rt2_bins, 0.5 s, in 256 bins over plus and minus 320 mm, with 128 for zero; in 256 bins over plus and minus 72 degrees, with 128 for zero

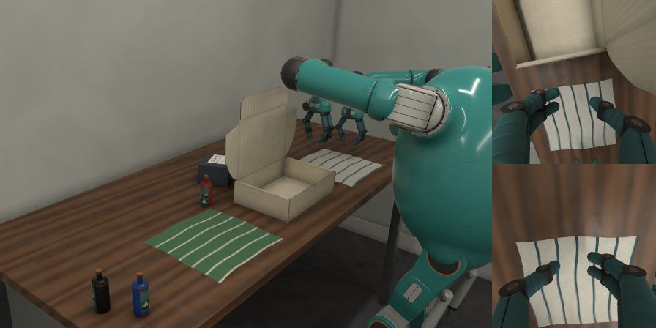R 502 -225 77, -2 0 -100, -99 -14 2, 40, tips 0 -29 145, 12 28 146, -12 28 146. L 470 32 153, -2 3 -100, 100 -7 -2, 44, tips 0 32 146, 12 -29 147, -12 -29 147. Base. Camera -540 1350 704, 67 -65 -38, -69 -73 3

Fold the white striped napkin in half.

0 128 128 120 128 128 128 166 128 128 128 128 128 128 128 128 128 129 117 103 126 129 148 165 128 128 128 128 128 128 128 128 128 128 128 128
